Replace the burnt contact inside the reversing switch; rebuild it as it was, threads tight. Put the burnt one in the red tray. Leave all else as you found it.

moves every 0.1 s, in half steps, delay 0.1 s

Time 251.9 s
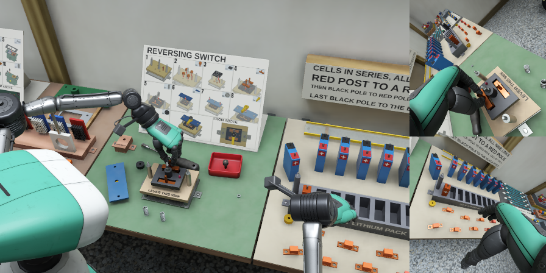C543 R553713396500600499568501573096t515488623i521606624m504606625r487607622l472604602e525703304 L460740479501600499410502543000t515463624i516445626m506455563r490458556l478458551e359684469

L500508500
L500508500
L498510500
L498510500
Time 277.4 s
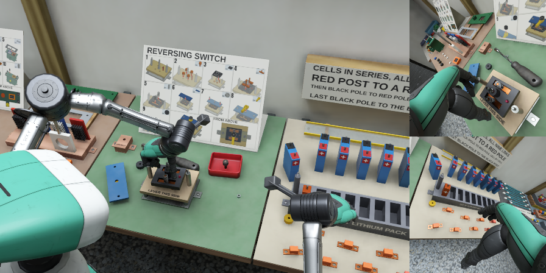C543 R553713396500600499568501573096t515488623i521606624m504606625r487607622l472604602e525704304 L456734467498600499575501434052t515494627i517409628m505444609r490460566l479461560e396664461

Lm501484500
hold
L498498500t500498501i500501500m500504500
L491484503t500492502i500506500m500511500
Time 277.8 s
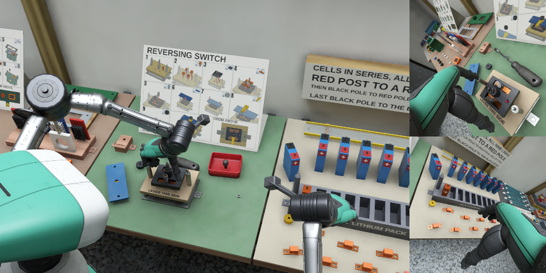C543 R553713396500600499568501573096t515488623i521606624m504606625r487607622l472604602e525704304 L456734467498600499575501434096t515512623i523398626m506394626r490460566l479461560e396664461

L483472505500504500500t500489502i500508500m500511500e481474493
L479480507500524500500t500487501i500507499m500511500e467466493
L477496506500546500500i500506499m500505500e454474498
L468512507498562500500i500502500m500504500e431494513
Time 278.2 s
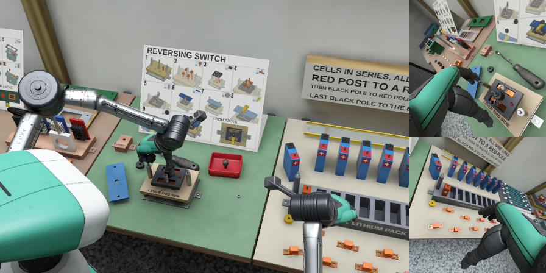C543 R553713396500600499568501573096t515488623i521606624m504606625r487607622l472604602e525704304 L454730468498600500571501429079t515501626i523407626m506407625r490460566l479461560e392660460

L462520510496570499500t500504499i500499500e411514522
L455522515496574499500t500501500i500503500m500505500r500500499l500500499
L453524515498574500500i500501500m500501500r500499500l500501500
L454524511498574498500t500498500i501501500e376558514
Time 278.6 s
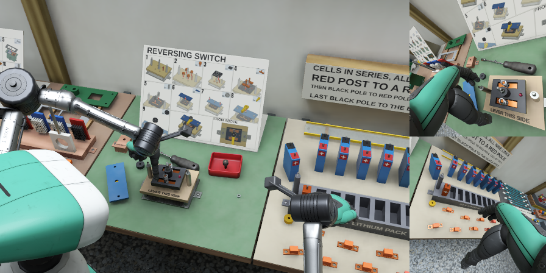C543 R553713396500600499568501573096t515488623i521606624m504606625r487607622l472604602e525704304 L448733470497600499537500407074t515499625i523409626m506411626r490460566l479461559e375661463

L454524509498574498500r500500501l500500501e369590509
L453524513498574498500t500499500e359602493
L451524516498574498500t500499500e365600470
L451524516498572498500t500498500e372592453
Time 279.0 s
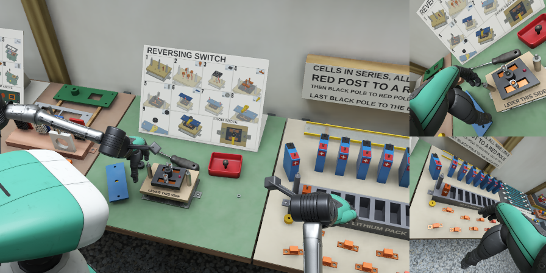C543 R553713396500600499568501573096t515488623i521606624m504606625r487607622l472604602e525704304 L437739473497600499478499402071t515497625i524411626m506411625r490460566l478461560e348677464

L451526514498572498500
L451524514501574496500i499501500m500502500r500500499l501500499
L451524512501574494500t500501500m500499500
L458520511501572494500i500499500m500501500
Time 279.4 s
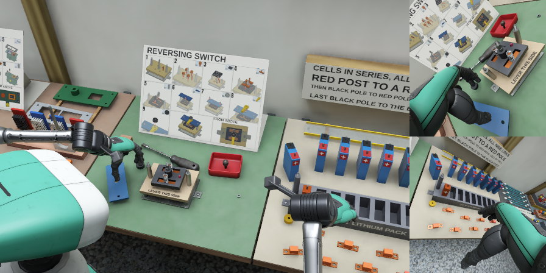C543 R553713396500600499568500573096t515488623i521606624m504606625r487607622l472604602e525704304 L426744477498600499432498427069t515496625i524411626m506412625r490460566l479461560e325695453

L466518511501570496500t500496500i500502500m500502500r500500498l500500499
L468526511502558498500t500494500m500503500r500500497l500500497
L470534511500542498500
L477540506500522498500t500503500i500499500m500498500r500500502l500500502
